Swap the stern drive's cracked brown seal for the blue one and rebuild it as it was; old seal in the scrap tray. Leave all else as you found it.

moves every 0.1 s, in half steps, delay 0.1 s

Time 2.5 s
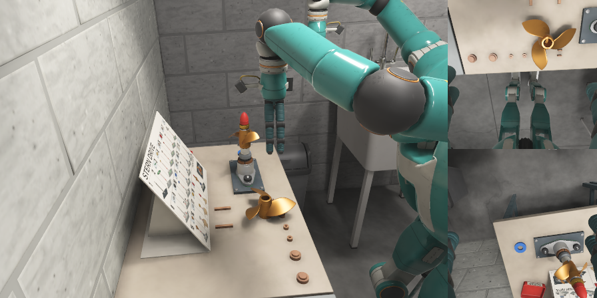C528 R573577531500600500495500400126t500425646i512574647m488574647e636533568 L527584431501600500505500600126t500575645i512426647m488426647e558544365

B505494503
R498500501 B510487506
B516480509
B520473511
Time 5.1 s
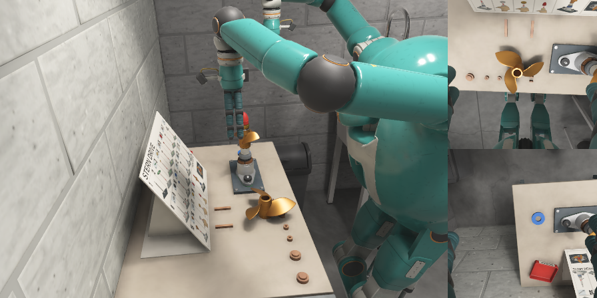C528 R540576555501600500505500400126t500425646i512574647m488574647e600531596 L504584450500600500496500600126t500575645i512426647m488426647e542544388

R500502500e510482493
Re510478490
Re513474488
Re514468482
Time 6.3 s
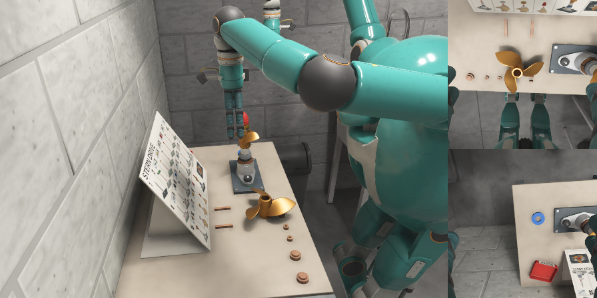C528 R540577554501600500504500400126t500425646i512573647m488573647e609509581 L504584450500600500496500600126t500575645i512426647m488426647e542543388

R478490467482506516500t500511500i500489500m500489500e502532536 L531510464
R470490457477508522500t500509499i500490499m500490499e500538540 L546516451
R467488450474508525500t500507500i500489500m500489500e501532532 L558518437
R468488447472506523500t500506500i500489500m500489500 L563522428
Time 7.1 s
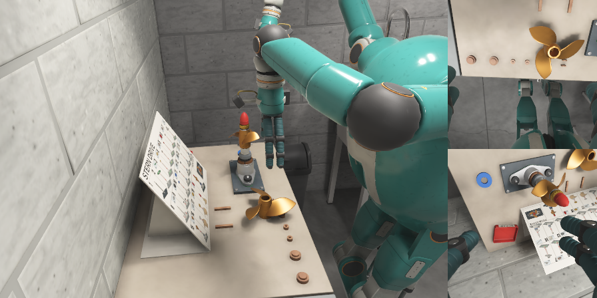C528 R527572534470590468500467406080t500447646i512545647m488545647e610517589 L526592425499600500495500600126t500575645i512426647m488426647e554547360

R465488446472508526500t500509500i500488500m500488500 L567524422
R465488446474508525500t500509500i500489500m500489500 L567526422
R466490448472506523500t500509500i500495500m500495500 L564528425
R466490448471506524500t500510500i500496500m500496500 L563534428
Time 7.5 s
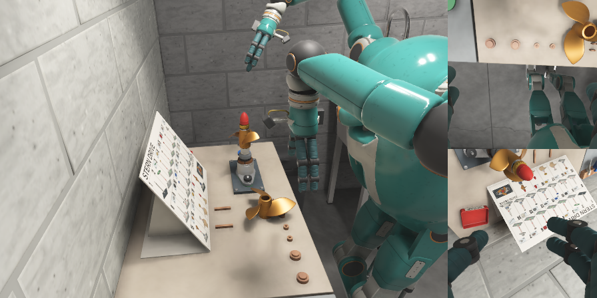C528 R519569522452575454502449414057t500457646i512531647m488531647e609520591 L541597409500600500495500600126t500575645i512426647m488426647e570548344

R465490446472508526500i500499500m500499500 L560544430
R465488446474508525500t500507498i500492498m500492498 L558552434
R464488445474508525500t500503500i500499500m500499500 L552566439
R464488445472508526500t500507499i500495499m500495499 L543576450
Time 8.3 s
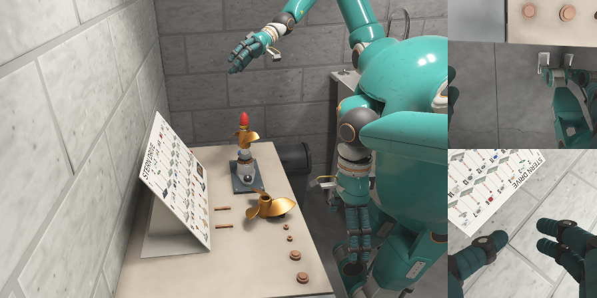C528 R506564502429536439515424437032t500475644i512524646m488524646e600508578 L559623387501600500495500600126t500575645i512426647m488426647e603548329

R494498492e490496493 L505552496
L502542499
L500522500
hold
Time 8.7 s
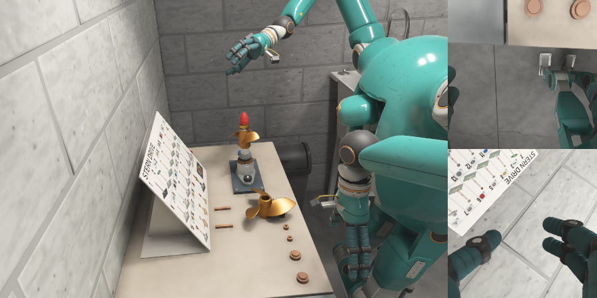C528 R504564500428532439517422439042t500470645i512528647m488528647e598507575 L560633387501600500495500600126t500575645i512426647m488426647e602555328

L500500500
hold
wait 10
R498496504498502501500
R496488511497504502500
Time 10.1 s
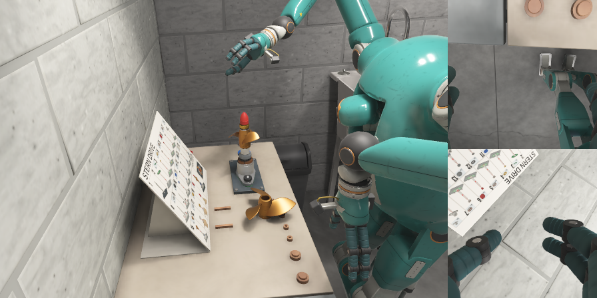C528 R504564500428532439517422439042t500470645i512528647m488528647e598507575 L560633387501600500495500600126t500575645i512426647m488426647e602556328

R494480522494508505500e513514520
R494476532491510504500e517522532
R493472540486512505500e520528537
R491468544485514506500e523532540
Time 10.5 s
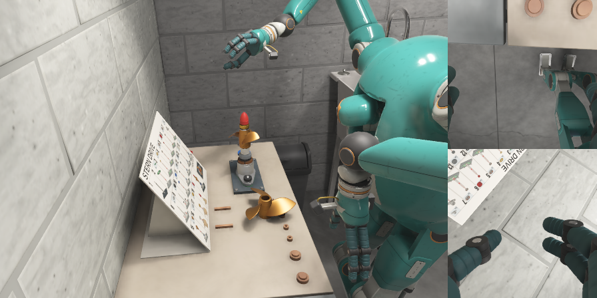C528 R503559506423526442516420443042t500470645i512528647m488528647e601510579 L560633387500600500495500600126t500575645i512426647m488426647e602556328

R492474546484516505500e520540543
R495476544482516503500e519546546
R496486541483514500500e514554545
R497494532482510499500e507558542
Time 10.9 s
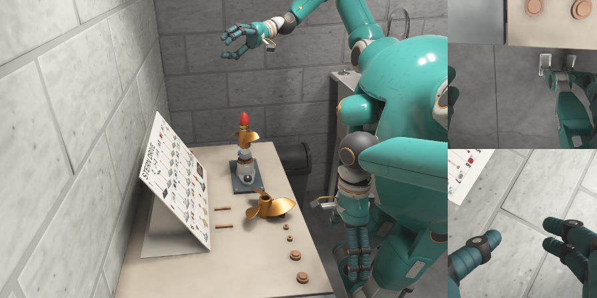C528 R501553515416517448512413452042t500470645i512528647m488528647e605518589 L560633387501600500495500600126t500575645i512426647m488426647e602556328

R499502518481506494500e497562540
R502508506484504492500e492562536
R504516495486500491500e483562530
R504518482487496490500e478556524
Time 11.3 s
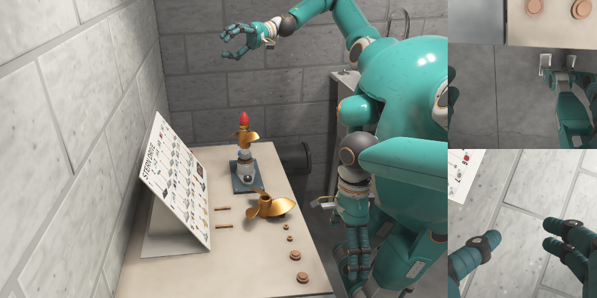C528 R501554519415515450506408462042t500470645i512528647m488528647e605531597 L560633387501600500495500600126t500575645i512426647m488426647e602556328

R508516474490492490500e476550518
R509520468492490489500e474544515
R510514467494488492500e477534510
R510512470495490494500
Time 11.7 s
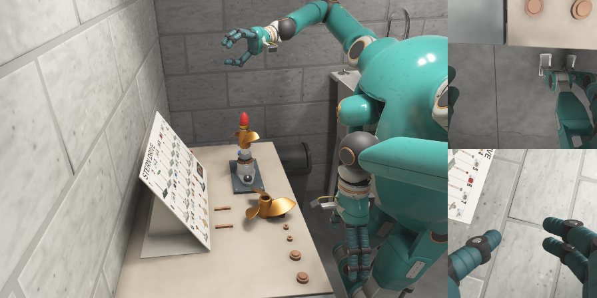C528 R503558513419517444501405470042t500470645i512528647m488528647e600542602 L560633387501600500495500600126t500575645i512426647m488426647e602556328

R507508480496492495500
R505504486
R502502496499498498500
hold
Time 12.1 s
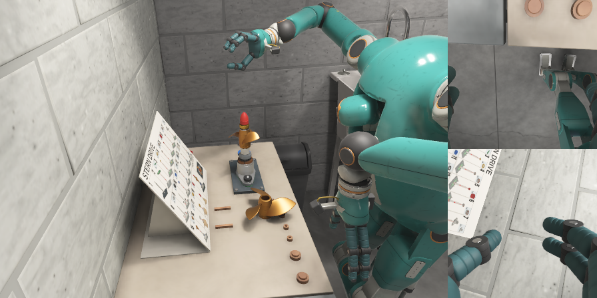C528 R504560508422518439500404472042t500470645i512528647m488528647e597546602 L560633387501600500495500600126t500575645i512426647m488426647e602556328

hold
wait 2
R495500504500502500500
R488500507502506499500
R480502513503508498500
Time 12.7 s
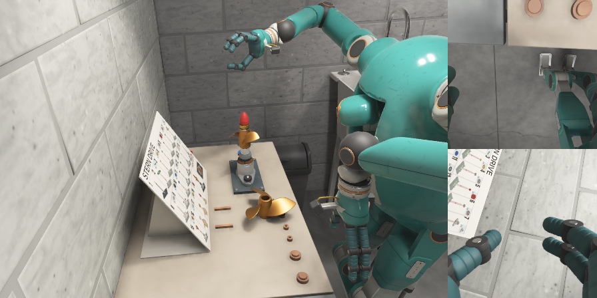C528 R504560509422518440499404472042t500470645i512528647m488528647e597546602 L560633387501600500495500600126t500575645i512426647m488426647e602556328

R472506516502510496500
R466510521504514492500
R461516522507514490500
R460524517510512487500
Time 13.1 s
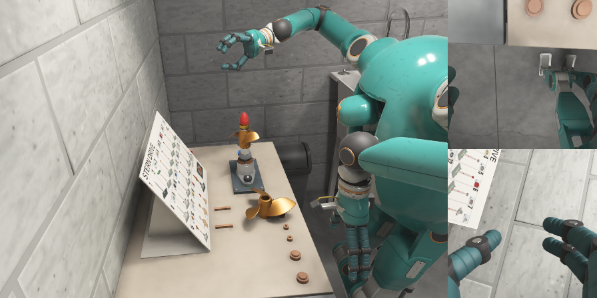C528 R499561512419521445495405470042t500470645i512528647m488528647e593549602 L560633387501600500495500600126t500575645i512426647m488426647e602556328

R463534510514512482500
R468540501520508477500e449510486
R477546492525502474500e444504479
R487550482530496470500e442500476
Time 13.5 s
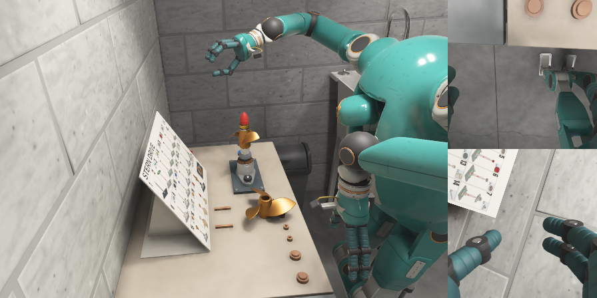C528 R491567515418535455481409463042t500470645i512528647m488528647e583553600 L560633387501600500495500600126t500575645i512426647m488426647e602556328

R500556473532488466500e436498468
R512548463536480465500e435490464
R527548460540474463500e435482456
R537534460541468464500e442470453
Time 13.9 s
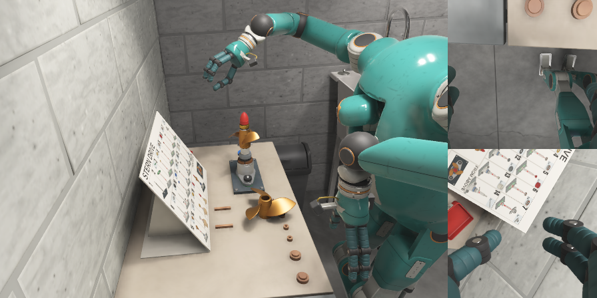C528 R491581510435566462464429439042t500470645i512528647m488528647e570552593 L560633387501600500495500600126t500575645i512426647m488426647e602556328

R545526464541464464500e447462450
R553520468542460466500e452460449
R556512475539460468500e459458448
R556500481536460471500e467454450
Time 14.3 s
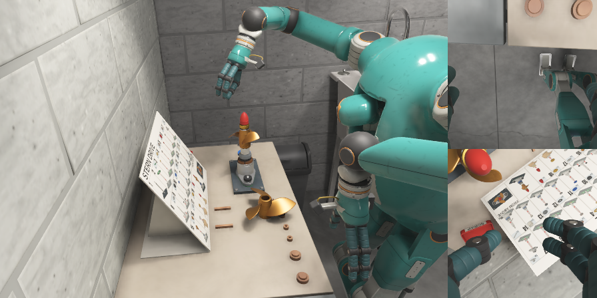C528 R501587502464589472470461413042t500470645i512529647m488529647e559545583 L560633387501600500495500600126t500575645i512426647m488426647e602556328

R553492488532464473500e472460453
R548488491529468476500e478464457
R541486494524472479500e485466464
R533484498520476483500e492468469
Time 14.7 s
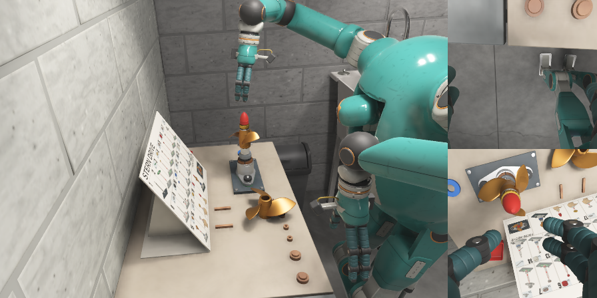C528 R513586500488599489491488401042t500470645i512529647m488529647e553536573 L560633387501600500495500600126t500575645i512426647m488426647e602556328

R526488501515482486500e495476476
R516492501508490491500e495486484
R508498501504496495500e497494492
hold
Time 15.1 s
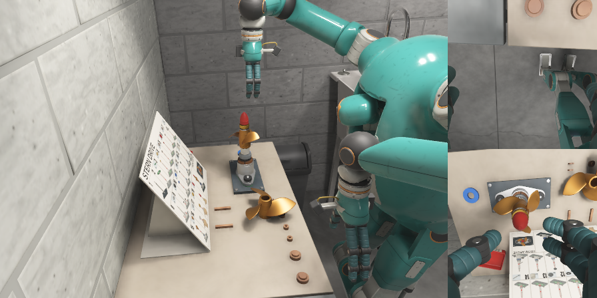C528 R519583500499600499504499400042t500470645i512529647m488529647e552531568 L560633387501600500495500600126t500575645i512426647m488426647e602556328

hold
R500500500500500500500
hold
R496508501
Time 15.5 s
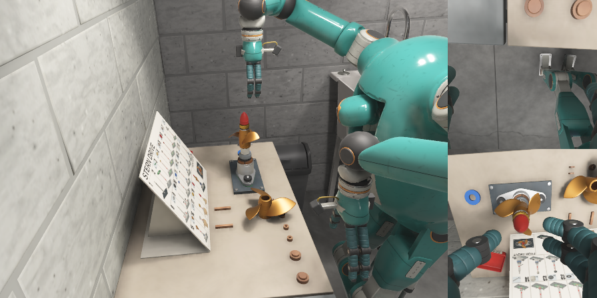C528 R520583500500600500505500400042t500470645i512529647m488529647e552531567 L560633387501600500495500600126t500575645i512426647m488426647e602556328

R491522502
R482542503500498500500
R475562506
R475572506500498500500
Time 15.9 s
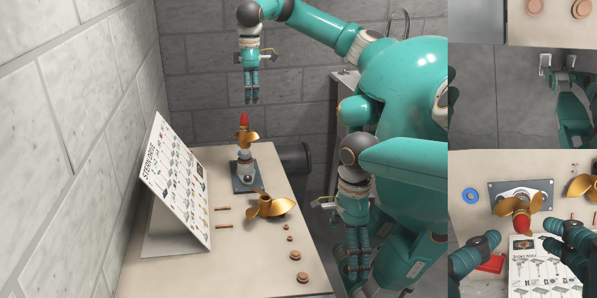C528 R517590500500600500506500400042t500470645i512529647m488529647e550533568 L560633387501600500495500600126t500575645i512426647m488426647e602556328

R481572504
R490562503501498502500e492522499
R496550501
R500532500
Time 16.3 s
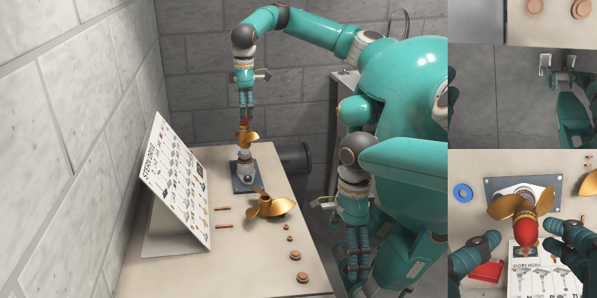C528 R514603501500600500506500400042t500470645i512529647m488529647e548540568 L560633387501600500495500600126t500575645i512426647m488426647e602556328

R502518499
hold
R500498500
hold
hold
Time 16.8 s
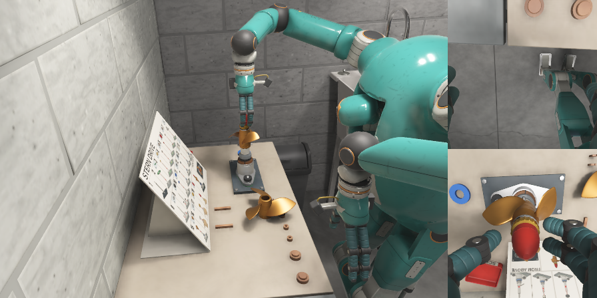C528 R514607501500600500507500400042t500470645i512529647m488529647e547541568 L560633387501600500495500600126t500575645i512426647m488426647e602556328

Rt500503500i500497500m500497500
Rt500511500i500488500m500488500
Rt500511500i500488500m500488500
Rt500511500i500488500m500488500
Rt500500499i500500499m500498499
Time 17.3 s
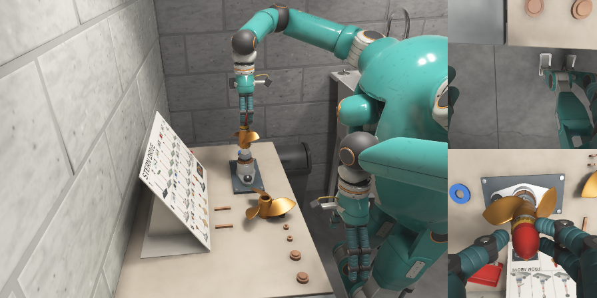C528 R514607501500600500507500400024t500479645i512519647m488521647e547541568 L560633387501600500495500600126t500575645i512426647m488426647e602556328

Rt500508496i500494497m500492496
Rt500520490i500485493m500483492
Rt500526486i500479490m500476489
hold
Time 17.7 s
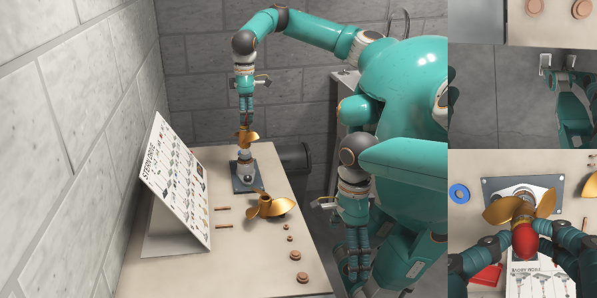C528 R514607501500600500507500400018t500483643i512516645m488519646e547541568 L560633387501600500495500600126t500575645i512426647m488426647e602556328

Rt500526486i500478490m500474489
Rt500526487i500479491
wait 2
R498492501
R498486501
R500480500
R500474500
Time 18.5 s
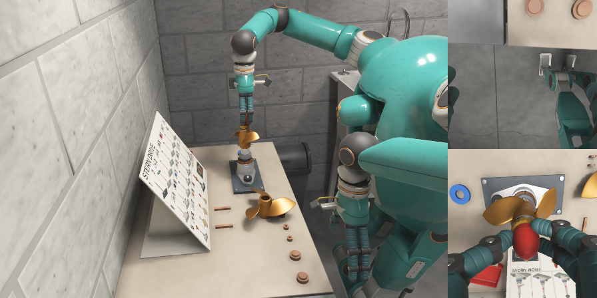C528 R514606501500600500507500400017t500484643i512516645m488520646e547541568 L560633387501600500495500600126t500575645i512426647m488426647e602556328

R500484500t500520490i500482493m500477491
R500490500t500517493i500486495m500480493
R500492500
hold
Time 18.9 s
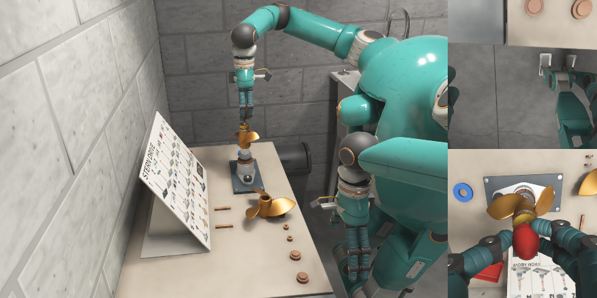C528 R514602501500600500507500400017t500483644i512516646m488520646e548540568 L560633387501600500495500600126t500575645i512426647m488426647e602556328

hold
hold
R501486504500502500500
R498474514500504500500
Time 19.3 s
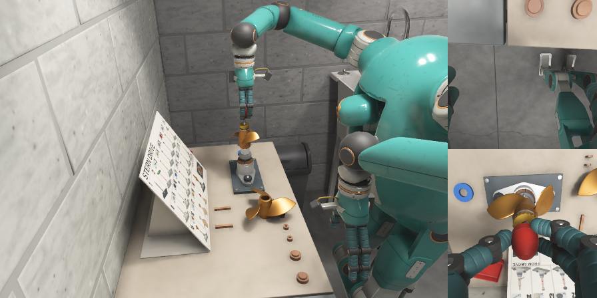C528 R514602502500600500507500400018t500483644i512516645m488519646e548539568 L560633387501600500495500600126t500575645i512426647m488426647e602556328

R488478541500506500500
R478494571500508500500
R471504592500510500500e536506548
R469506598500510500500e539502546
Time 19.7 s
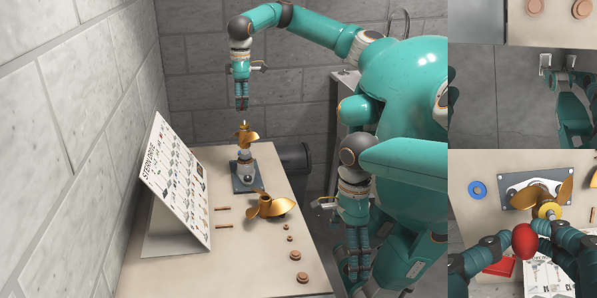C528 R511598512500600500502500400018t500483644i512516645m488519646e552539573 L560633387501600500495500600126t500575645i512426647m488426647e602556328

R468508601500510500500
R469510598500510500500
R469526598500510500500
R470538593501510502500
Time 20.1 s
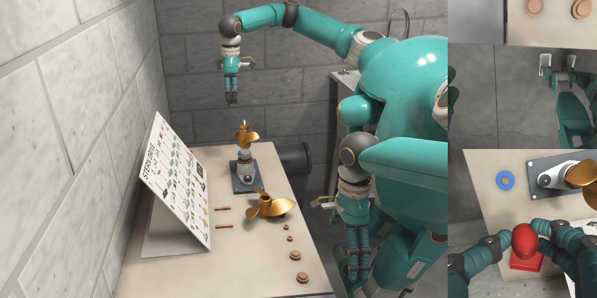C528 R504601533500600500494500400018t500483644i512516645m488519646e559541582 L560633387501600500495500600126t500575645i512426647m488426647e602556328

R474556582503512500500
R479572566500512500500
R483590548500512500500e502526509
R488598531501512502500
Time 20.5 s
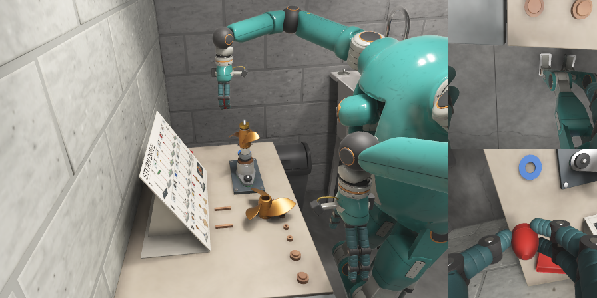C528 R499614550500600500486500401018t500483644i512516645m488519646e563546587 L560633387501600500495500600126t500575645i512426647m488426647e602556328

R495602514501510502500t500520490i500485494m500480492
R498606504500510500500t500523489i500483493m500478491
R498606501500510500500t500520490i500485494m500480492
R500602500500510500500t500518492i500486495m500481493e483540490
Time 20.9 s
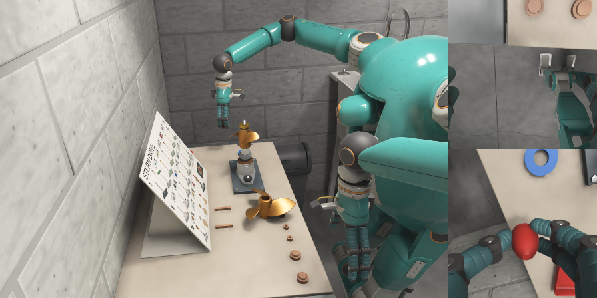C528 R498636552501600500478500402017t500483644i512516645m488519646e560554587 L560633387501600500495500600126t500575645i512426647m488426647e602556328

R499590498501508502500t500521490i500484494m500479492e484534489
R499574498500506503500t500520491i500485494m500480492e486532491
R500552500500504500500t500519491
R500534500500502500500t500518492i500486495m500481493
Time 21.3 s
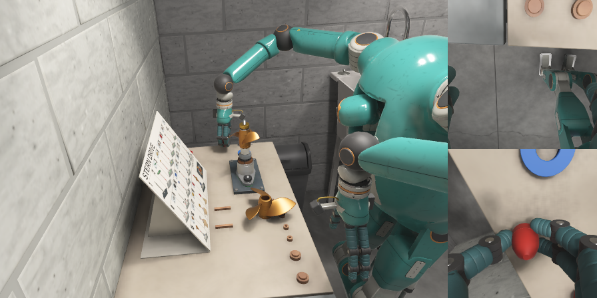C528 R498655552500600500472500404017t500483644i512516646m488519647e557562584 L560633387501600500495500600126t500575645i512426647m488426647e602556328

R500514500
hold
hold
hold
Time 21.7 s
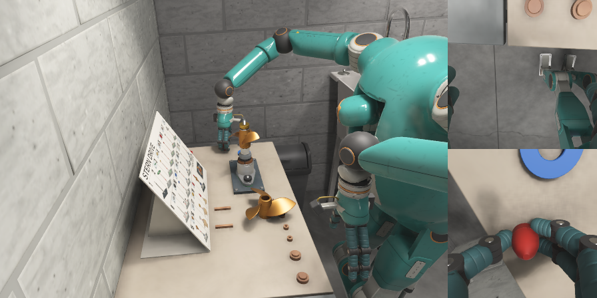C528 R498657552500600500472500404018t500483644i512516646m488519647e556564584 L560633387501600500495500600126t500575645i512426647m488426647e602556328

Rt500514494i500489496m500485495
Rt500505499i500496499m500495499
Rt500499500i500501500m500501500
Rt500498500i500502500m500502500
Rt500498500i500503500m500503500
Rt500497500i500504500m500504500
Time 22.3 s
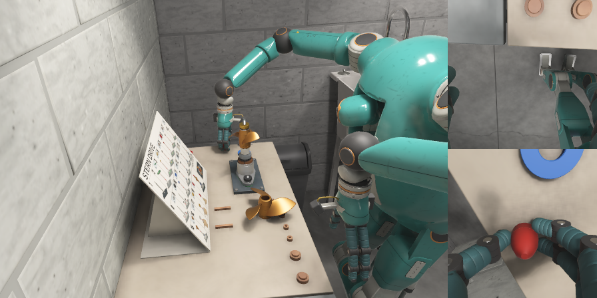C528 R498657552500600500472500404022t500480645i512518646m488521647e556564584 L560633387501600500495500600126t500575645i512426647m488426647e602556328

Rt500490500i500511500m500509500
Rt500491500m500510499
Ri500507500m500509499
Rm500503500
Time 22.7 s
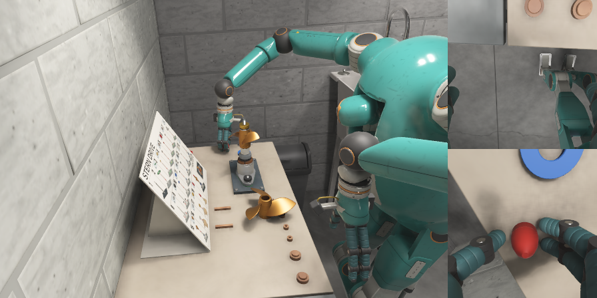C528 R498657552500600500472500404037t500473645i512526646m488528647e556564584 L560633387501600500495500600126t500575645i512426647m488426647e602556328

Rt500499501m500499501
hold
R500498500m500498500
hold
R500496500
R500484500
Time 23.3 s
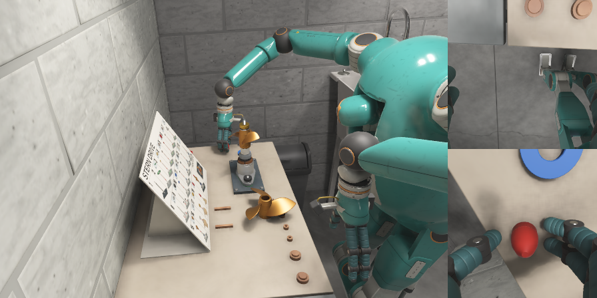C528 R498657552500600500472500404042t500470646i512529646m488529647e556564584 L560633387501600500495500600126t500575645i512426647m488426647e602556328

R500468500
R500454500500502500500
R500444500500506500500
R500428500500510500500
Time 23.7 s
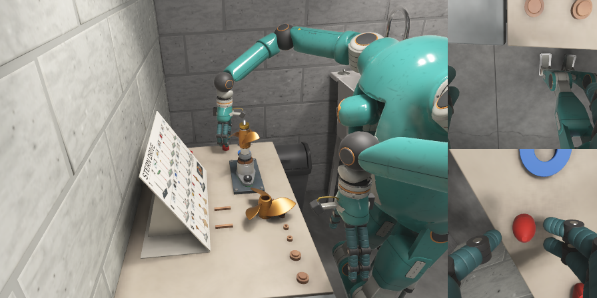C528 R498651552500600500472500404042t500470646i512529646m488529646e557561585 L560633387501600500495500600126t500575645i512426647m488426647e602556328

R500410500499514498500
R502400499499518498500e516454505
R502398496500520500500e514452502
R503398490500522500500e513456500
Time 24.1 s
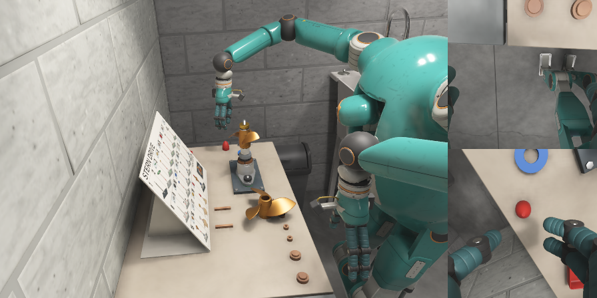C528 R498630552500600500460500408042t500470646i512529646m488529646e561553587 L560633387501600500495500600126t500575645i512426647m488426647e602556328

R507402482499522498500
R510402467499524498500
R517412452500526500500
R521426434500526500500
